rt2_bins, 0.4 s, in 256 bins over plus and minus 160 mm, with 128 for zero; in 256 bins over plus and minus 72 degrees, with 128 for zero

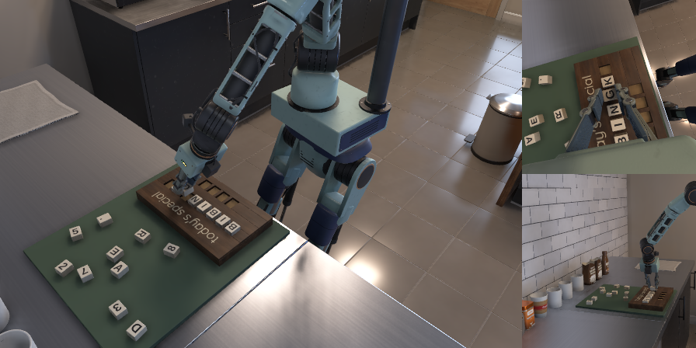R 467 1 85, 6 -48 -87, -99 -13 0, 29. Base. Camera 842 745 806, -49 -59 -65, -77 63 1

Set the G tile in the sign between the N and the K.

0 128 128 119 129 127 128 216 128 128 128
